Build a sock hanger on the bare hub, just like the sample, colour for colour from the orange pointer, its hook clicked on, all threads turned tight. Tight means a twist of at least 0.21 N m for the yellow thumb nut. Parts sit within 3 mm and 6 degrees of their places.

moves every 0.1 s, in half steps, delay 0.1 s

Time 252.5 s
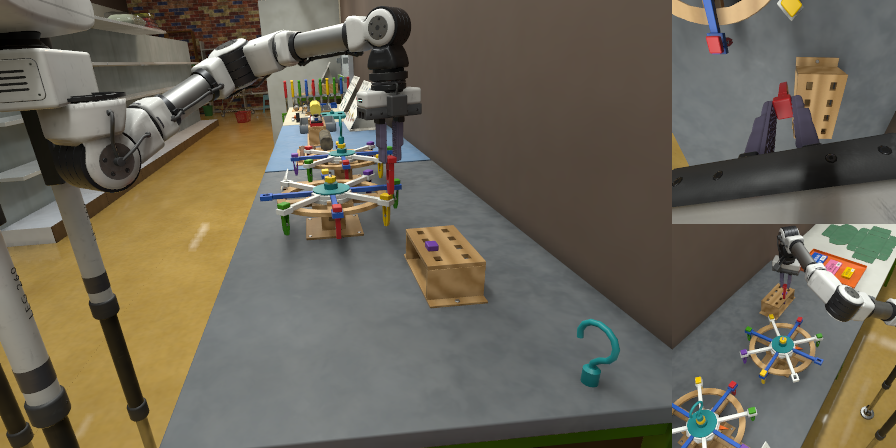C521 R520552454501600500594499533019e444503496

R417498603499480502500e396504554
R417498603499480502500e396508545
R417498603499480502500e395506537
R415498602501480503500e394504528
R416500600502480501500e396506522
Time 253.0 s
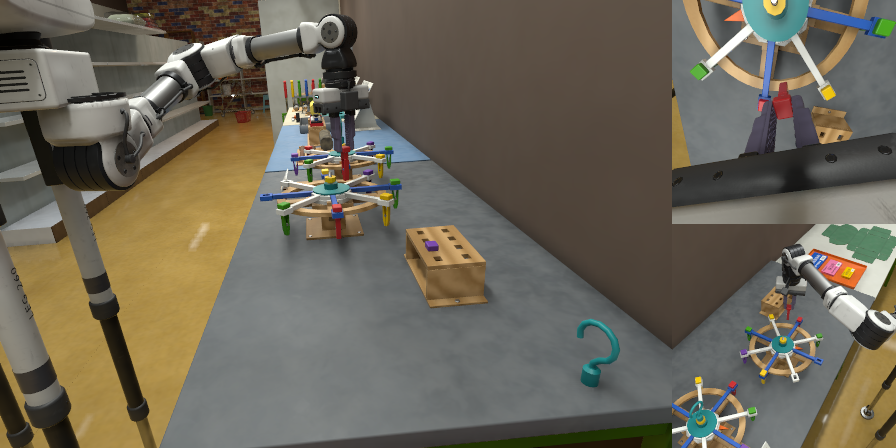C521 R498551481500600500587500549019e416503510

R418502601500478500500e398510516
R418508601500480500500
R418516599499480502500
R419522597499480502500
R420526595500480500500
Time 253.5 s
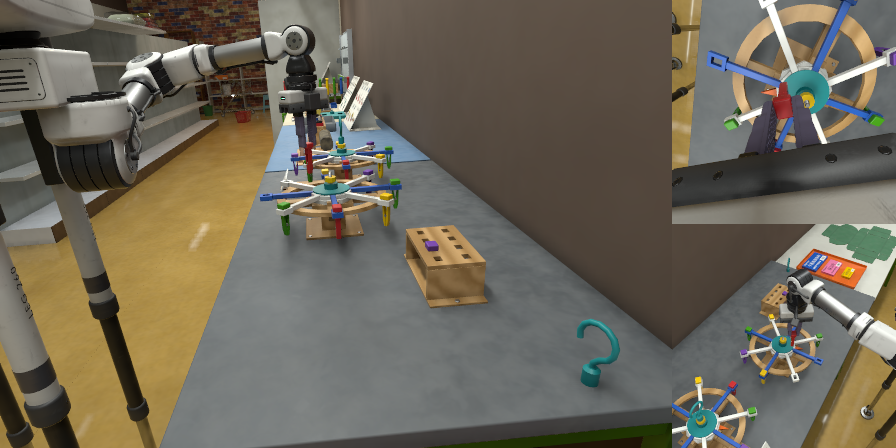C521 R476553507500600499576500565019e389506514

R425530591502482501500
R435530580502484501500
R456524555502488501500
R473518531500494500500
R489510513e493512502
